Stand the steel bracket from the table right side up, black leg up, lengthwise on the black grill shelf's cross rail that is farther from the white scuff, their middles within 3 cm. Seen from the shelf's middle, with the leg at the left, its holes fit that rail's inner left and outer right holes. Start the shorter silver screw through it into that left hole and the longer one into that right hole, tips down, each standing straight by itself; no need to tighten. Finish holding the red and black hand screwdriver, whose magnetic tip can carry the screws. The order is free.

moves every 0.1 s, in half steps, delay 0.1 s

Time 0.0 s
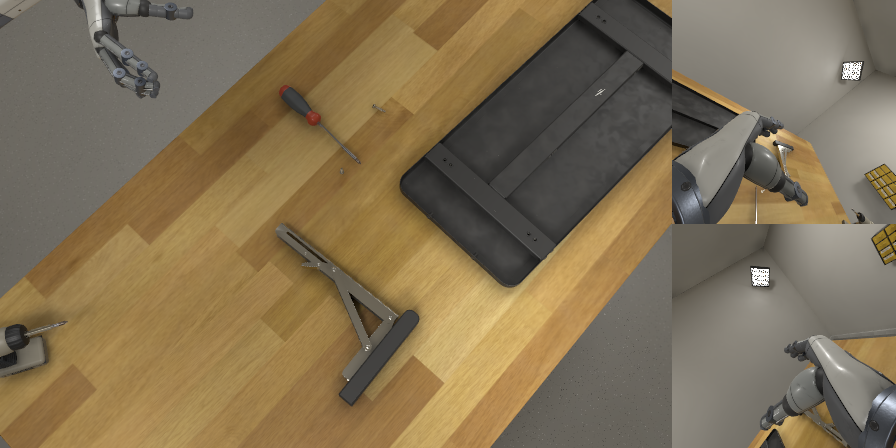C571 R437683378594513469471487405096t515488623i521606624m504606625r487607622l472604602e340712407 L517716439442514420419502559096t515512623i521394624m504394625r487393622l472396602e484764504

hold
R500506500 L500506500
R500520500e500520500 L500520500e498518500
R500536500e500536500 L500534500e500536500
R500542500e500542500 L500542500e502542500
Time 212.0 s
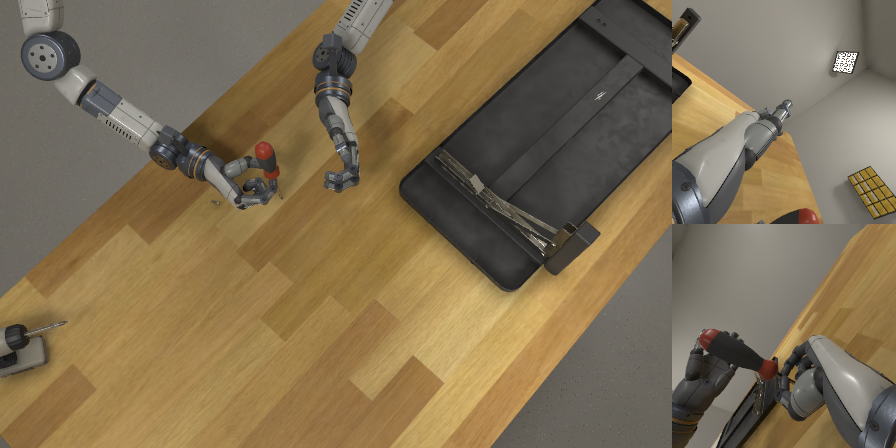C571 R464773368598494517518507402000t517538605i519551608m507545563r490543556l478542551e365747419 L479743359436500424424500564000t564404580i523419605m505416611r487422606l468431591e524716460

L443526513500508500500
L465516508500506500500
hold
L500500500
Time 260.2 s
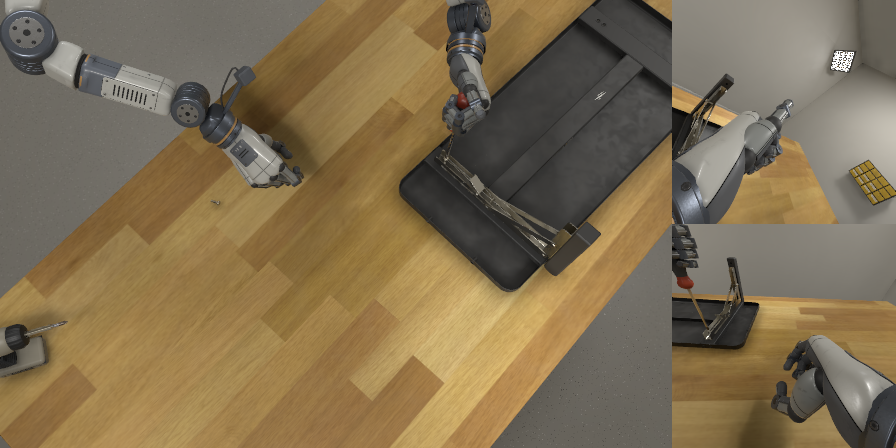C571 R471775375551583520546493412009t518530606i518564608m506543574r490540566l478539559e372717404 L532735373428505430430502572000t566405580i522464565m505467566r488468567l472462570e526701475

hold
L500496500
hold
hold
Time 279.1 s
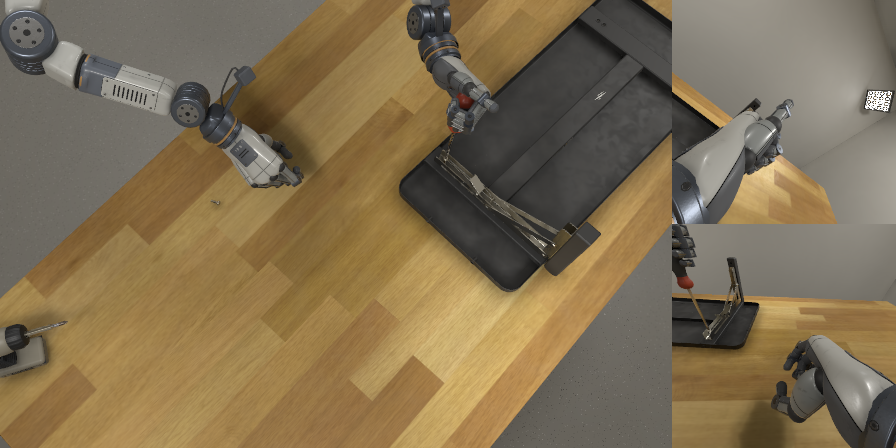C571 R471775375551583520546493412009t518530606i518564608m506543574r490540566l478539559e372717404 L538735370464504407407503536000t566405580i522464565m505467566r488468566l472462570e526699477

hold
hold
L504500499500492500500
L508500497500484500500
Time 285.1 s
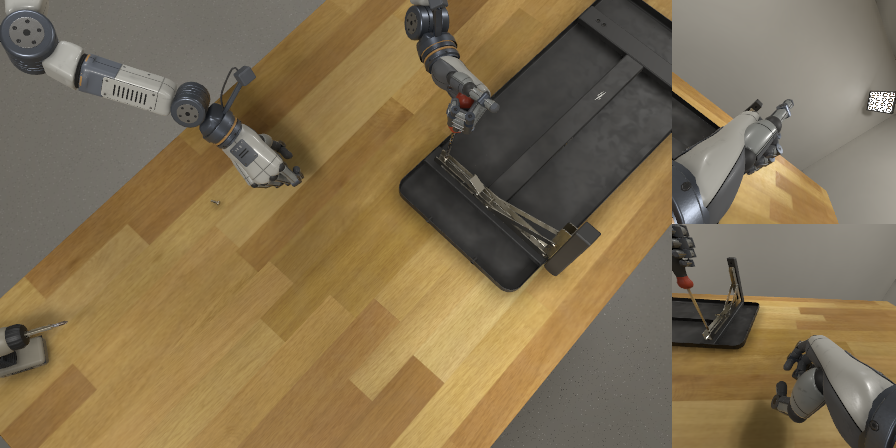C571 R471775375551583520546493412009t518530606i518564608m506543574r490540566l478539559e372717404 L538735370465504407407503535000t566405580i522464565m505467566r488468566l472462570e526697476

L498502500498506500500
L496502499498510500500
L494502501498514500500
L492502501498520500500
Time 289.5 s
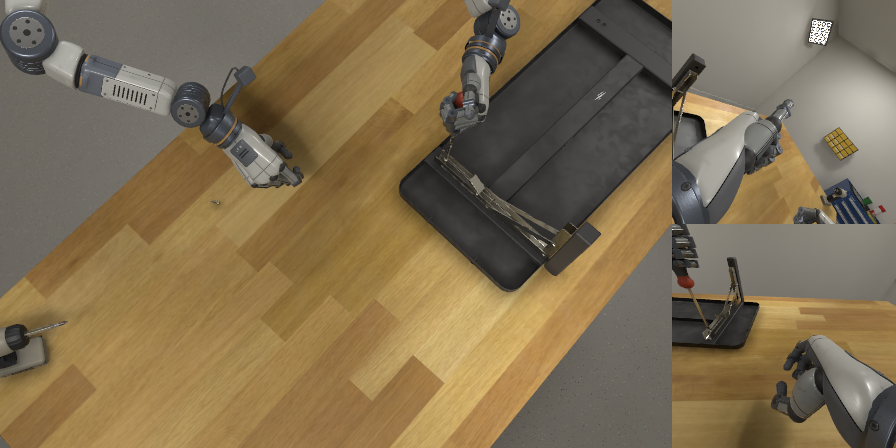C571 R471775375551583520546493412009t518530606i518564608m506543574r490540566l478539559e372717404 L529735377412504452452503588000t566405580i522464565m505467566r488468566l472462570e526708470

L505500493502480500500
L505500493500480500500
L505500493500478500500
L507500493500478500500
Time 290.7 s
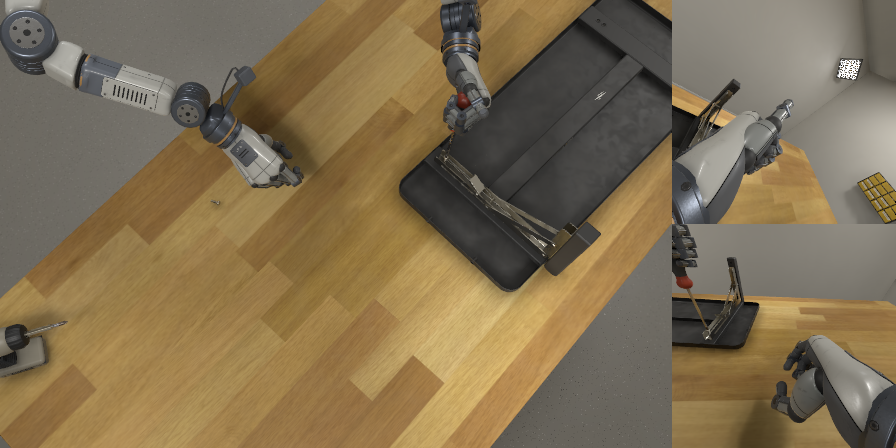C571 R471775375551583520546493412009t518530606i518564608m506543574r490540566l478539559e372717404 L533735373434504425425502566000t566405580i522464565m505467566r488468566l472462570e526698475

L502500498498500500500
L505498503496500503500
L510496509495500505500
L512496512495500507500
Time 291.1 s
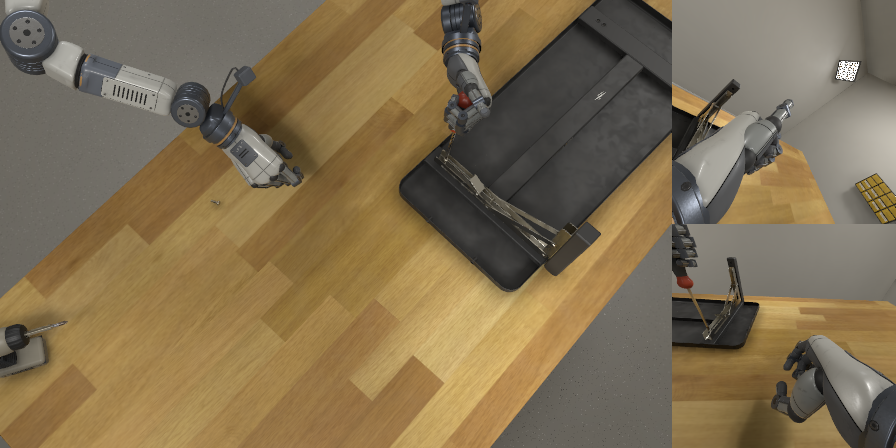C571 R471775375551583520546493412009t518530606i518564608m506543574r490540566l478539559e372717404 L534735373434502425425503566000t566405580i522464565m505467566r488468566l472462570e526698474

L512498512493500507500
L514498512493500507500
L514498512495500507500
L512498512495500505500
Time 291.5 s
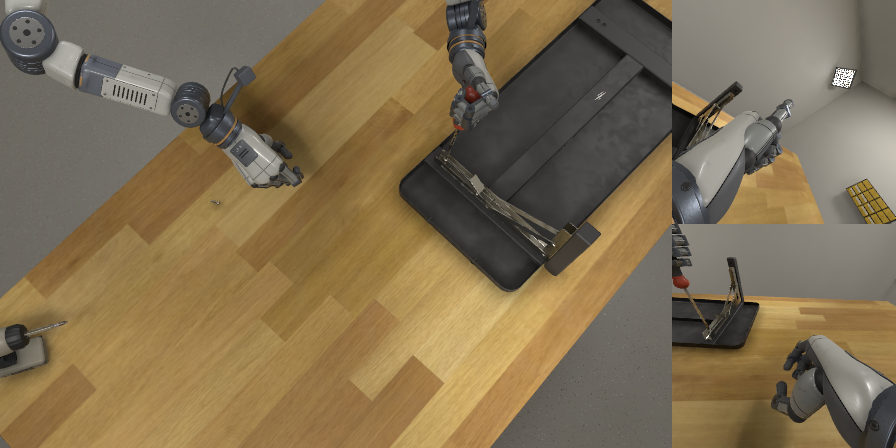C571 R471775375551583520546493412009t518530606i518564608m506543574r490540566l478539559e372717404 L537734376434494425425501566000t566405580i522464565m505467566r488468566l472462570e526699474

L510498513493500505500
L507498507
hold
hold
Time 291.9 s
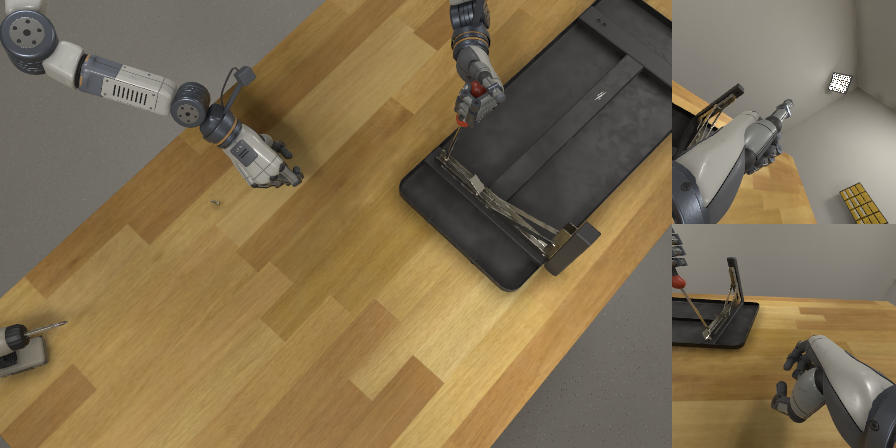C571 R471775375551583520546493412009t518530606i518564608m506543574r490540566l478539559e372717404 L539733378435490425424502566000t566405580i522464565m505467566r488468566l472462570e526700474

hold
hold
L505500505498500502500
L510500511495500507500
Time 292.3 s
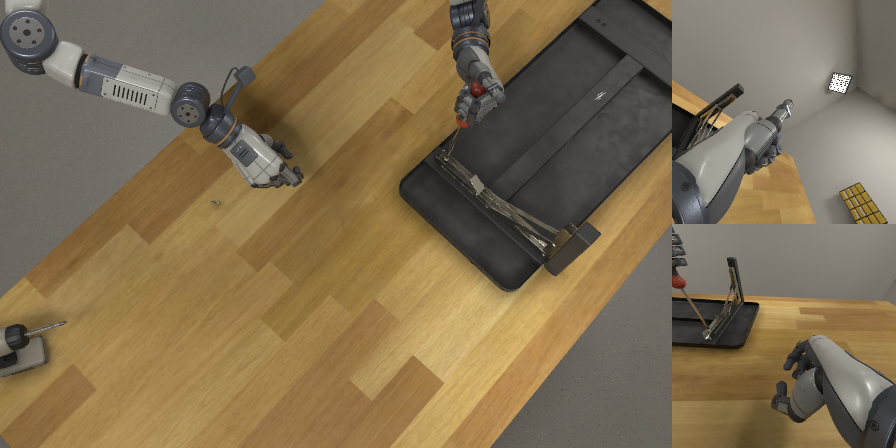C571 R471775375551583520546493412009t518530606i518564608m506543574r490540566l478539559e372717404 L539733378435490425425502566000t566405580i522464565m505467566r488468566l472462570e526700474

L512500512493500507500
L512500512493500507500
L512500512495500507500
L512500512495500505500
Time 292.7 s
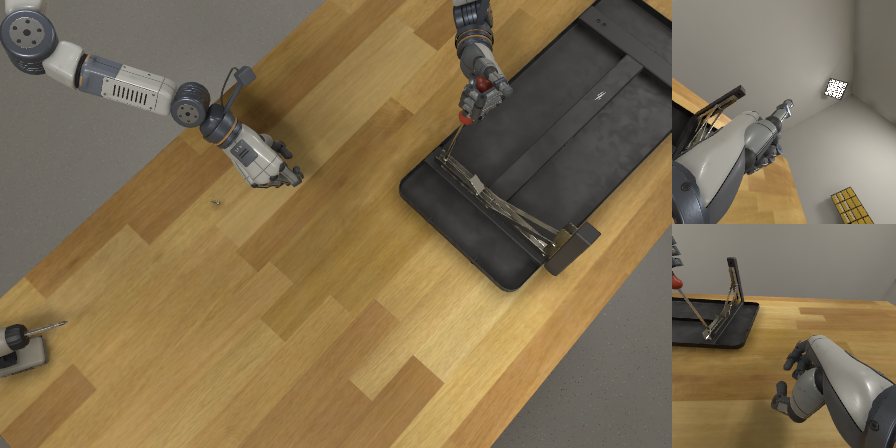C571 R471775375551583520546493412009t518530606i518564608m506543574r490540566l478539559e372717404 L541733381435483426424501566000t566405580i522464565m505467566r488468566l472462570e526701474

L512500512493500505500
L512500510493500507500
L505502507
hold
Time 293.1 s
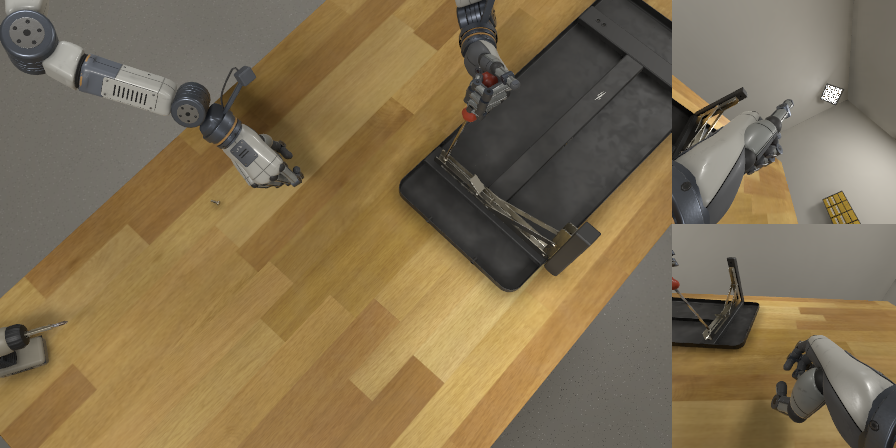C571 R471775375551583520546493412009t518530606i518564608m506543574r490540566l478539559e372717404 L544733383436476427424500566000t566405580i522464565m505467566r488468566l472462570e526703473

L500500500
hold
hold
hold
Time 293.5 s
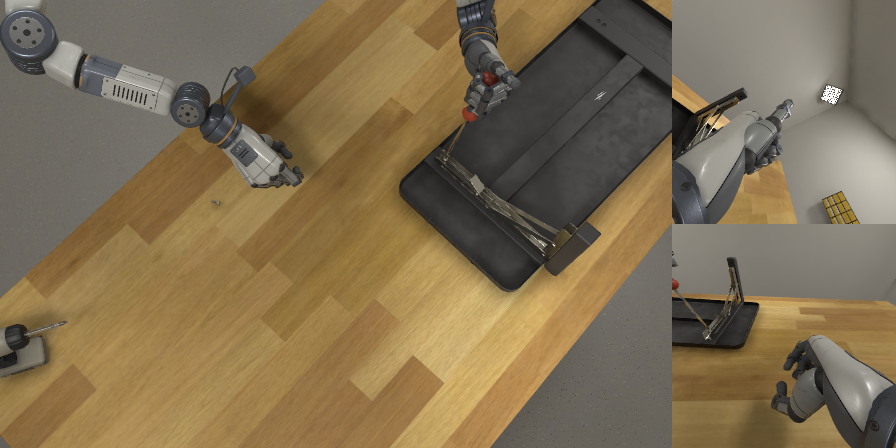C571 R471775375551583520546493412009t518530606i518564608m506543574r490540566l478539559e372717404 L544733383436476427424500566000t566405580i522464565m505467566r488468566l472462570e526703473

L500498500
hold
hold
L500498500
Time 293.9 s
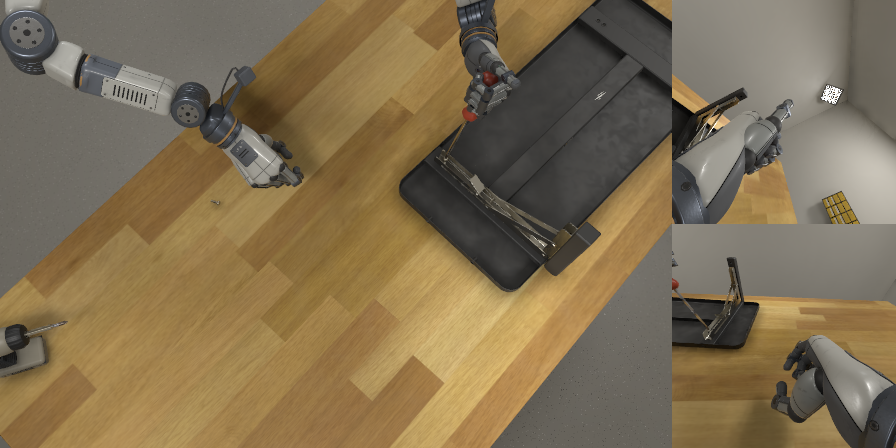C571 R471775375551583520546493412009t518530606i518564608m506543574r490540566l478539559e372717404 L544733383436476427424500566000t566405580i522464565m505467566r488468566l472462570e526703473

L500496500
hold
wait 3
L500498500
L500496500
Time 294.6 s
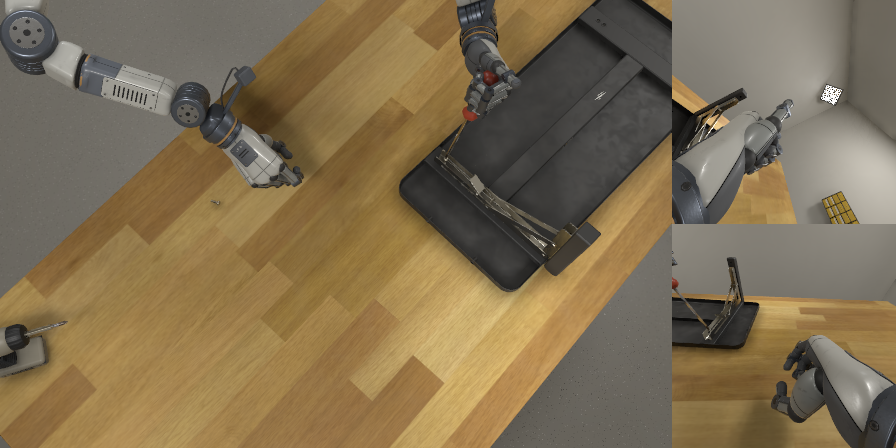C571 R471775375551583520546493412009t518530606i518564608m506543574r490540566l478539559e372717404 L544732383436476427424500566000t566405580i522464565m505467566r488468566l472462570e526703473

L500494500
L502490502
L503486504
L503482504
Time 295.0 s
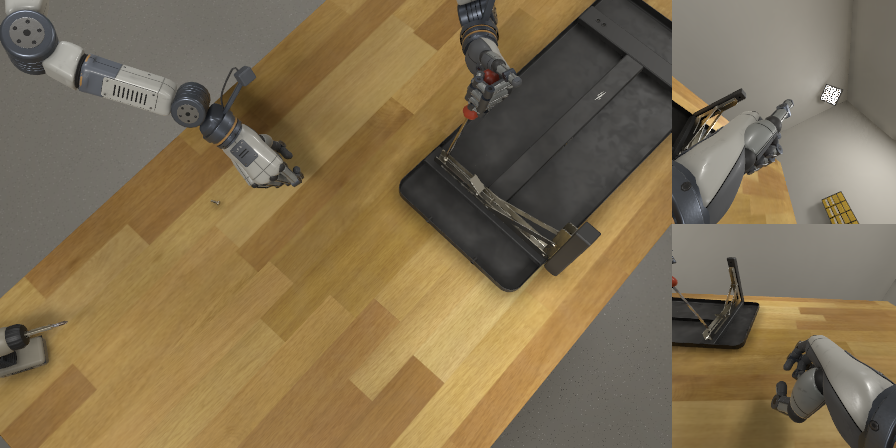C571 R471775375551583520546493412009t518530606i518564608m506543574r490540566l478539559e372717404 L544731383436476427424500566000t566405580i522464565m505467566r488468566l472462570e526702474

L503480504
L502486502
hold
hold
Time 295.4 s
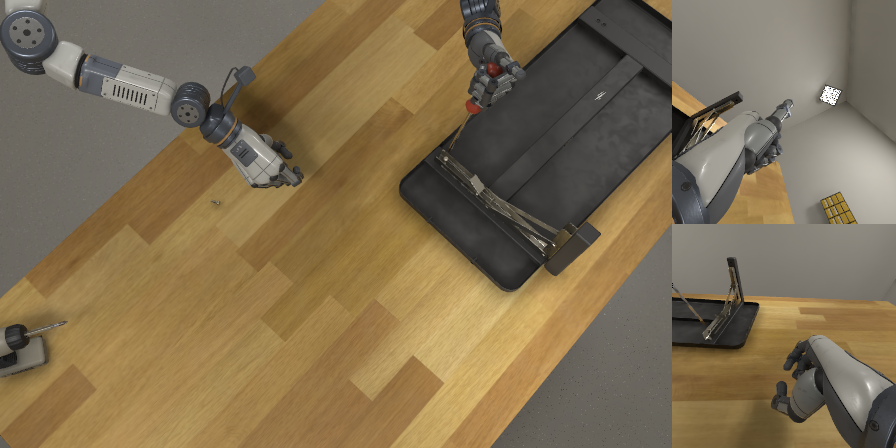C571 R471775375551583520546493412009t518530606i518564608m506543574r490540566l478539559e372717404 L545727384436476427424500566000t566405580i522464565m505467566r488468566l472462570e526699475

R477506498501512508500 L490496502
R456512493501524518500 L480490503500500502500
R448514490501528520500 L470486505
R450514490501528520500 L464486506500498502500
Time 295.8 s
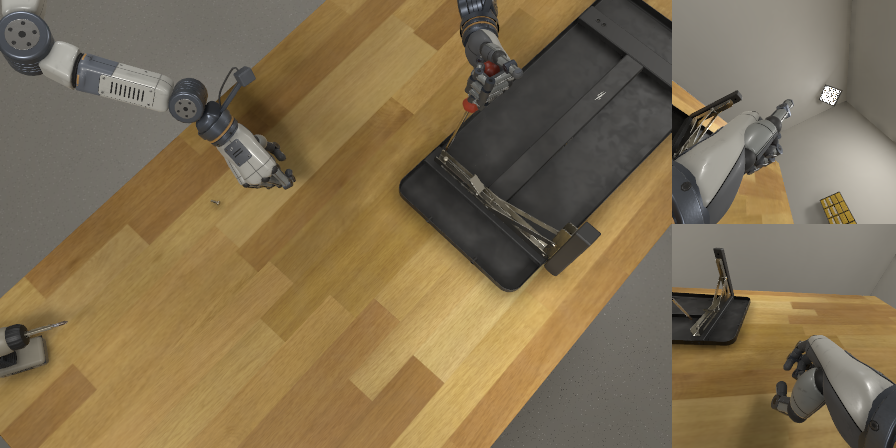C571 R466777375548586516538497408009t518530606i518564608m506543574r490540566l478539559e370717404 L543726384436476427424500566000t566405580i522464565m505467566r488468566l472462570e526697475

R450514492501528520500 L454490506499498506500
R450514492501528520500 L444496507498498511500
R450516492501528520500 L432502507494498515500
R452516492501526520500t500501500i500499500 L422510505495496517500
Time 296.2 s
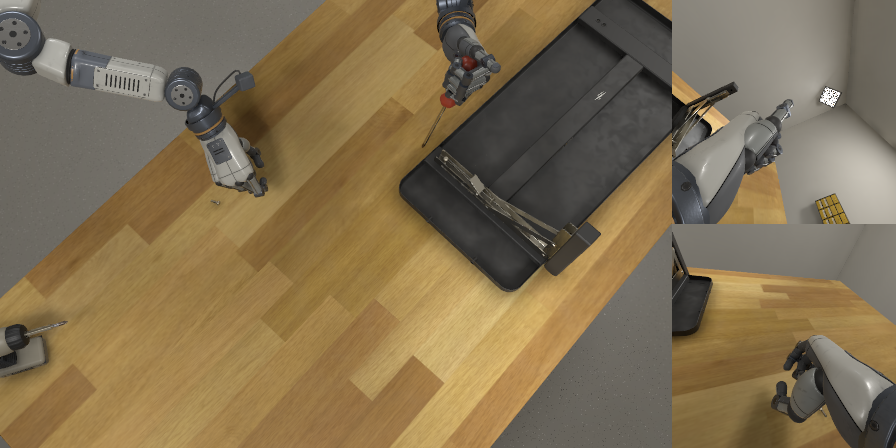C571 R455780372537593508517502402009t518530606i518564608m506543574r490540566l478539559e367717404 L533724385439472426423496564000t566405580i522464565m505467566r488468566l472462570e525691477

R454518491501526520500 L420518505495496519500
R456522493501528520500 L424524506493494521500
R458524493501528520500 L439530508494492527500
R460526492501528520500 L451536508497492533500
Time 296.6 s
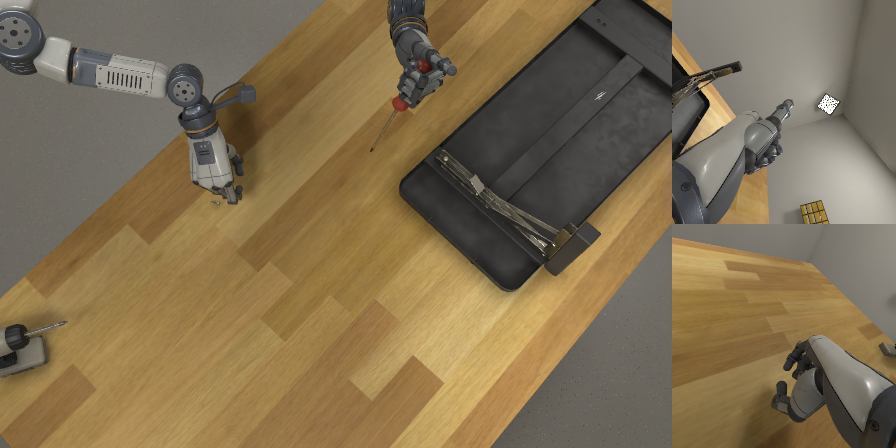C571 R444784370524597502496503400008t518530607i518563608m506543574r490540566l478539559e368716404 L516727387447460425422488561000t566405580i522464565m505467566r488468566l472462570e526694477

R463530494501528520500 L461544507497492533500
R463532494502528522500 L464548506497492533500
R462532492501526520500 L470550505499492533500
R466528493501524518500e522524509 L475550506499490533500
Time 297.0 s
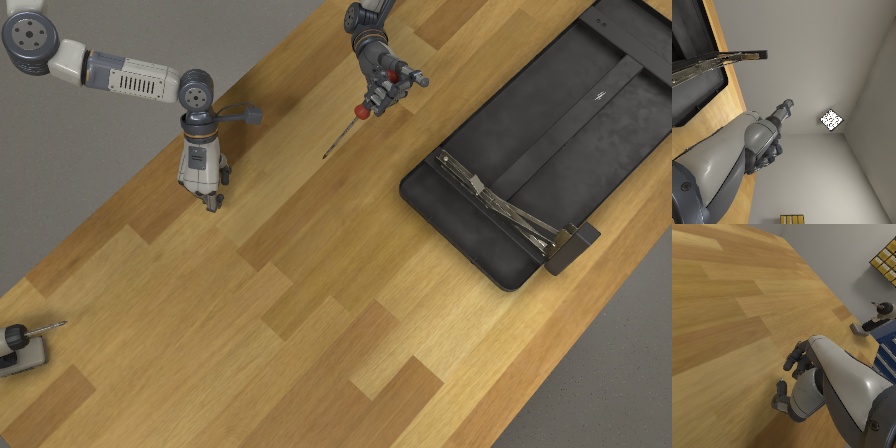C571 R434790369509600500474502403008t518530607i518563608m506543574r490540566l478539559e373718404 L507736388464447423423470557000t566405580i522464565m505467566r488468566l472462570e526706473

R479518497502516512500e515520508 L481548505503490530500
L484544503507492527500
L486540502506494525500
L488540502506494523500
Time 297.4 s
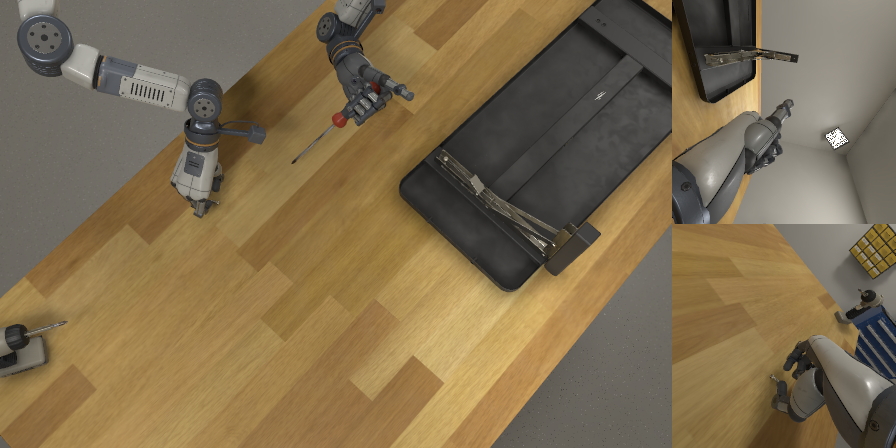C571 R429794368500600500462500407008t518530607i518563608m506543574r490540566l478539559e376722406 L503746389483442420428452550000t566405580i522464565m505467566r488468566l472462570e525717470

L490540502506492523500
L490538502506492523500
L490534502506494521500
L492532501505494519500
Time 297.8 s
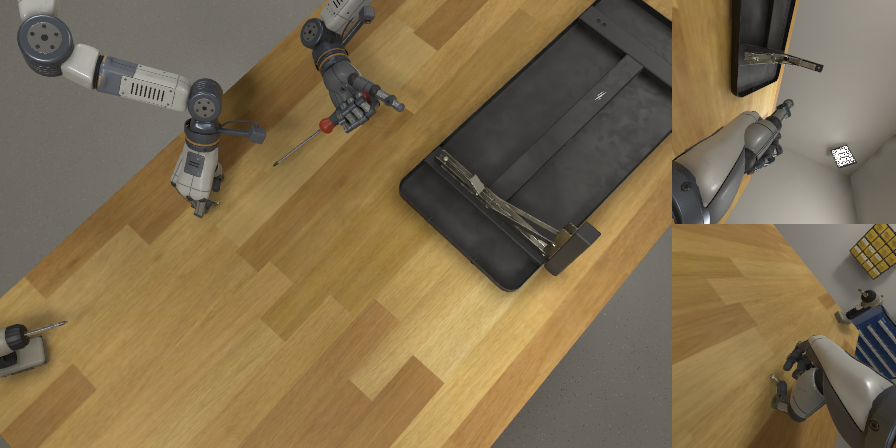C571 R429794368500600500463500407008t518530607i518563608m506543574r490540566l478539559e376722406 L502755389498444417436437544000t566405580i522464565m505467566r488468566l472462570e522725469

L494530501507494517500
L492526501505496515500
L494522503504496513500
L496516503504496510500
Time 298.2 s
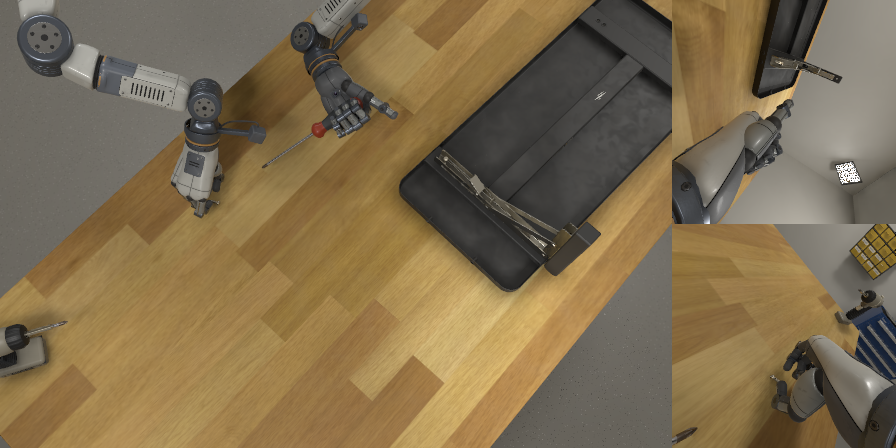C571 R429794368500600500463500407008t518530607i518563608m506543574r490540566l478539559e376722406 L500762390509447415443428539000t566405580i522464565m505467566r488468566l472462570e521729468

L498508500501498506500
hold
hold
hold
